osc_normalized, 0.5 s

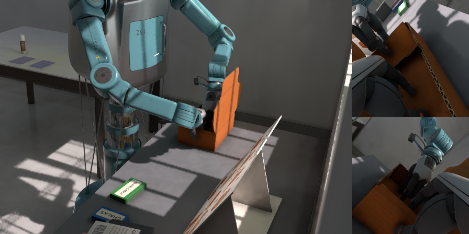R 465 -114 54, -8 38 -92, -20 90 39, 15, tips 15 25 125, 15 67 126, 6 43 71. L 431 11 18, 8 1 -100, -37 93 -2, 18, tips 16 -23 124, 15 -69 125, 6 -44 74. Base. Camera 1202 -1305 763, -52 74 -42, 80 59 5

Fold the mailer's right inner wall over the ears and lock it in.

[-0.005, 0.012, 0.160, -0.182, -0.041, 0.000, 0.74, 0.000, 0.000, 0.000, 0.007, -0.001, 0.002, 0.001, -0.003, 0.006, 0.000, 0.000, 0.000, 0.000, 0.000, 0.000, 0.66, 0.000, 0.000, 0.000, 0.000, 0.000, 0.000, 0.000, 0.000, 0.000, 0.000, 0.000, 0.000]
